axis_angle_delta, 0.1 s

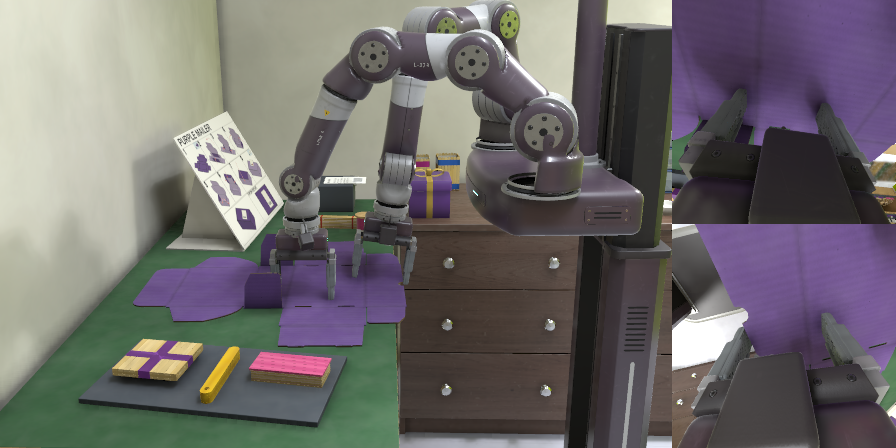R 325 -20 13, 15 -1 -99, 99 -1 15, 94. L 476 83 15, 0 0 -100, -100 2 0, 94. Base. Camera 357 1437 561, 4 -96 -29, -100 -3 -2

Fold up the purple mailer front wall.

right position: 0.1 0.0 0.0; rotation: -0.22 -0.98 0.00 0.1
left position: -0.2 0.0 -1.2; rotation: 0.17 0.97 0.19 0.4; gripper: 9.4
base: 0.0 0.0 0.0
